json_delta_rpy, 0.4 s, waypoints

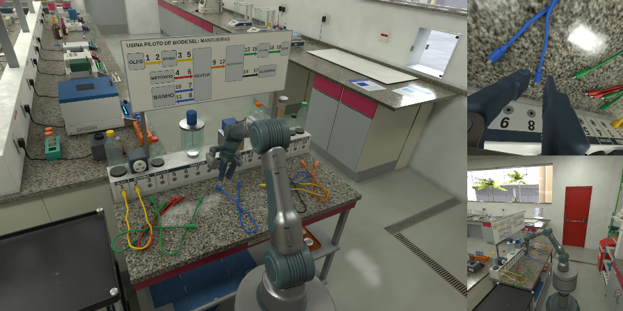R 616 32 88, 4 19 -98, -25 95 17, 27. Base. Camera -452 389 962, 78 -30 -55, -33 -94 4

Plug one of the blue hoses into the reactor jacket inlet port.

{"arm": {"position": {"x": 8.5, "y": 15.2, "z": -77.4}, "rotation": {"roll": 0.0, "pitch": -0.2, "yaw": 3.2}}, "base": {"forward": 0.2, "left": 0.0, "turn_left": 0.0}}
